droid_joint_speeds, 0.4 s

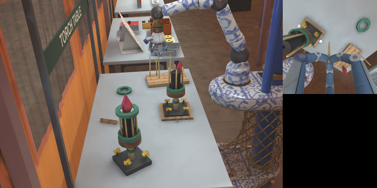R joints -2 19 -2 84 -1 76 82, 527 -4 308, 1 -2 -100, 15 -99 2, 3, tips 0 -13 132, 7 4 132, -7 4 132. Torso joints 529. Base. Camera 618 1648 985, 1 -87 -49, -100 2 -6

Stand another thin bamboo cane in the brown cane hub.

[-0.38, 0.02, 0.12, -0.24, -0.04, 0.21, 0.47, 1.00, 0.000, 0.000, 0.000, 0.000, 0.000, 0.000, 0.000, 0.000, 0.000, 0.000, 0.000, 0.000, 0.000]
